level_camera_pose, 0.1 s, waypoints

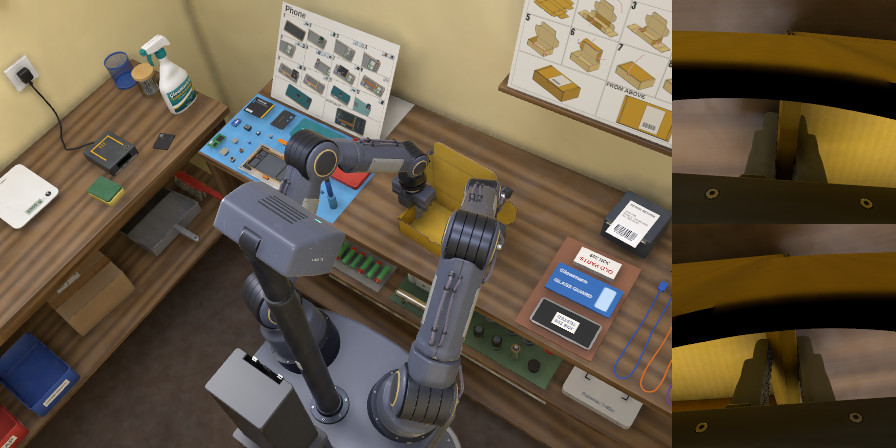R 139 1471 924, 0 100 1, 73 1 -68, 19. L -12 1492 1063, 1 100 0, 73 0 -68, 9. Base. Camera 1511, -12 81 57, 99 15 0
R535868481500600501573501432019 L497873516501600500573500432009 B500500500

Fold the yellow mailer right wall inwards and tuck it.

R536868480500600501573500432000 L497874516502600499573498432000
